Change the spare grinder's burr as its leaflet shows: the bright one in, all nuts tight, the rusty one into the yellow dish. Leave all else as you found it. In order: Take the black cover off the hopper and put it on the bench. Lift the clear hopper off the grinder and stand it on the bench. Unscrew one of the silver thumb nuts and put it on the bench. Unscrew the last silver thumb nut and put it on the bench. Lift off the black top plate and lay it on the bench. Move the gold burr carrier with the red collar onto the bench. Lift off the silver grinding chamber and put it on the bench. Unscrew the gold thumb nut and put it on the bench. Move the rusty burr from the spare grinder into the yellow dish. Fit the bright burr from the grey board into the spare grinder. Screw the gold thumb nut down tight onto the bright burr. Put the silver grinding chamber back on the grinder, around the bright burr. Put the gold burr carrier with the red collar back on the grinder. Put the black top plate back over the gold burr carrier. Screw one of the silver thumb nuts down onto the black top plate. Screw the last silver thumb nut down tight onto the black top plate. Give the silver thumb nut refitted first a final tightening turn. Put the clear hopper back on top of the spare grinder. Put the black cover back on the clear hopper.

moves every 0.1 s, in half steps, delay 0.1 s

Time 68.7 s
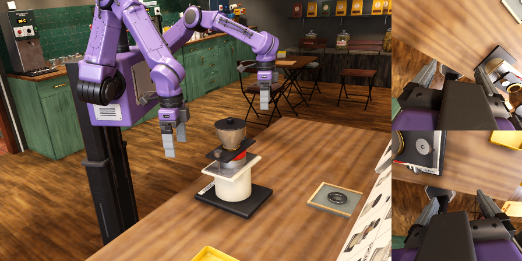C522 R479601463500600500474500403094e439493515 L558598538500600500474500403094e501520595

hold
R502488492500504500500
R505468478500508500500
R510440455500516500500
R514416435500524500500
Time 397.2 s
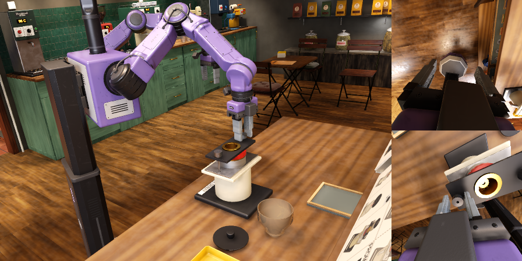C522 R532611496500600500428500431036e485517553 L512598646500600500552500415094e431520643

R500500500500360500500e496484487
R500500500500360500500
R500500500500360500500e493484483
R500500500500360500500
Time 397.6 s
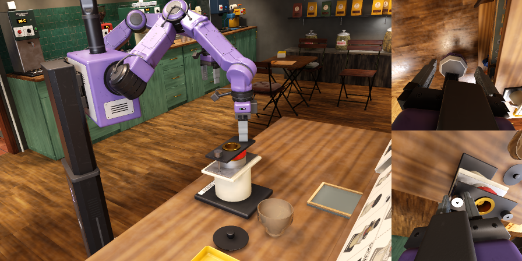C522 R532611496500600500497500400036e484514551 L512598646500600500552500415094e431520643

R500500500500360500500e492482480
R500498500500360500500
R497500501500360500500e492478476
R498498499500360500500
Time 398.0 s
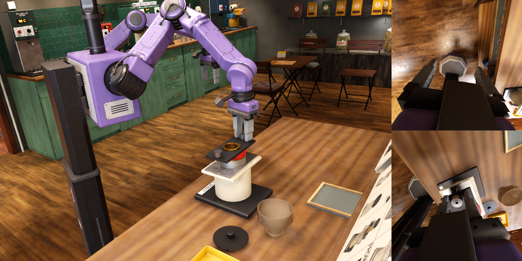C522 R532611496500600500568501427036e483511547 L512598646500600500552500415094e431520643

R500500500501360498500e491476470
R500500500501360498500
R500500500499360497500
R500500500498368499500e487478464
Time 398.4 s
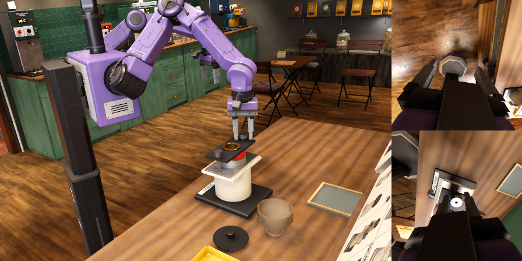C522 R532611496500600501600500496036e482507542 L512598646500600500552500415094e431520643

R500498500498404499500
R499498502500446500500
hold
R500500500500494500463
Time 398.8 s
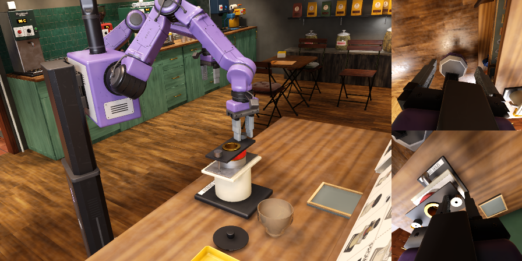C522 R532611496500600500589500545036e480504537 L512598646500600500552500415094e431520643

hold
hold
hold
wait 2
R502500501500544500500
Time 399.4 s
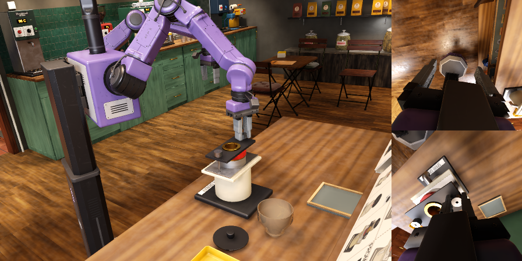C522 R531611496500600500589500547024e480504536 L512598646500600500552500415094e431520643

R502500501500586500500e508516531
R502500501500622500500
R502500501500636500500e514526543
R502500501500640500500
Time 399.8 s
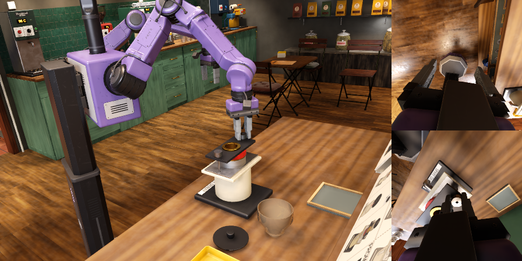C522 R531611496500600500599500514024e481505540 L512598646500600500552500415094e431520643

R502500501500642500500e512528538
R502500501500640500500
R502500501500640500500e510528532
R502500501499640502500
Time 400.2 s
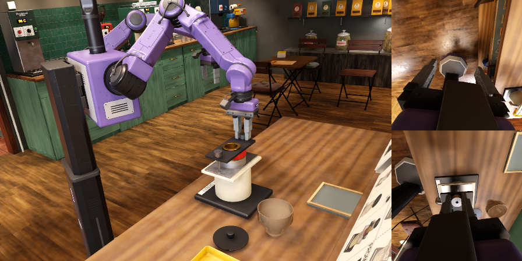C522 R531611496500600500580500440024e482509546 L512598646500600500552500415094e431520643

R502500501500640500500
R502500501500640500500e509522523
R502500501500640500500
R502500501500640500500e507522522
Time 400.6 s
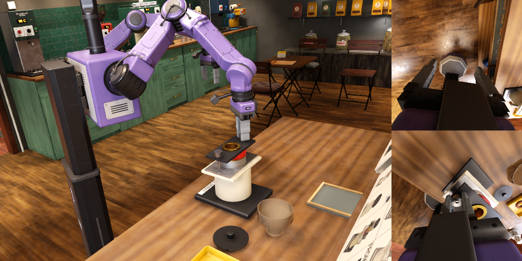C522 R531611496500600500515500401024e484513550 L512598646500600500552500415094e431520643

R502500501500640500500
R502500501500640500500e506520519
R501500503500640500500
R501500503500640500500e505518516
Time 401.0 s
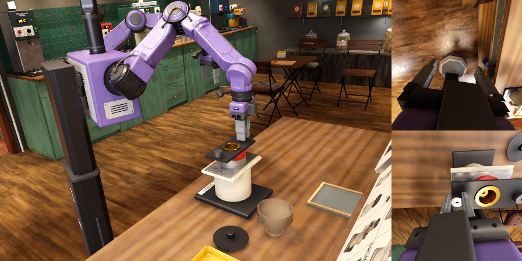C522 R531611495500600500441500419024e485516553 L512598646500600500552500415094e431520643

R501500503500640500500
R501500503500640500500e505516512
R501500503500640500500
R501500503500640500500e504514509
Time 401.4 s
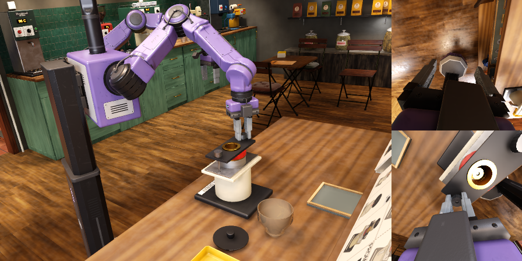C522 R531611495500600500401500484024e485518555 L512598646500600500552500415094e431520643

R501500503500640500500
R502500501500640500500e504512509
R504500502500642500500
R504500502500640500500e505512507
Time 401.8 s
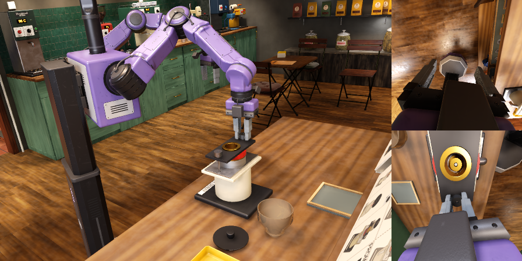C522 R531611495500600500418500558024e486520556 L512598646500600500552500415094e431520643

R504500502500634500500
R504500502500598500500
R504500502501548498513
R504500502501478498500e500502500
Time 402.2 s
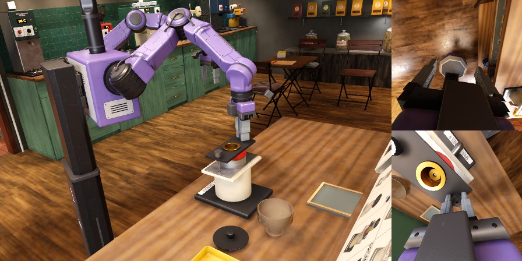C522 R531611496500600500477500597024e486521557 L512598646500600500552500415094e431520643

R504500502501422498500
R502500501500382500500e499496497
R502500501500366500500
R502500501500360500500e498492495
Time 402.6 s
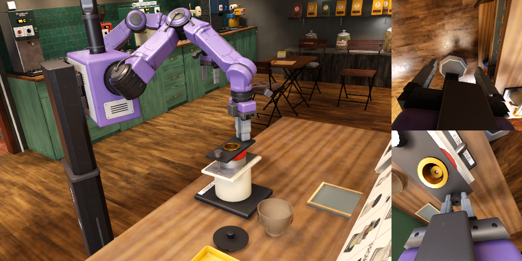C522 R531611496500600500453500589023e486521557 L512598646500600500552500415094e431520643

R500500500500360500500
R498500499500360500500e497492494
R498500499500360500500
R498500499500360500500e497490492
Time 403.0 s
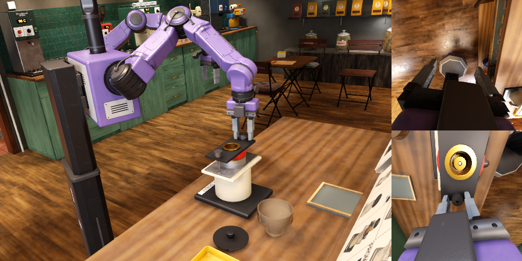C522 R532611496500600500405500530037e486519556 L512598646500600500552500415094e431520643

R500500500500360500500
R499500502500360500500e497490492
R499500502500360500500
R500498500500360500500e497488489
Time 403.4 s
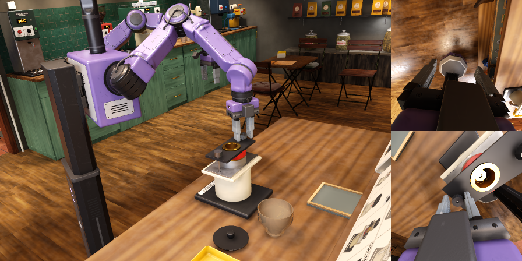C522 R532611496500600500411500455037e485517554 L512598646500600500552500415094e431520643

R500498500500360500500
R500498500500360500500e496486487
R500500500500360500500
R498500499500360500500e495484484
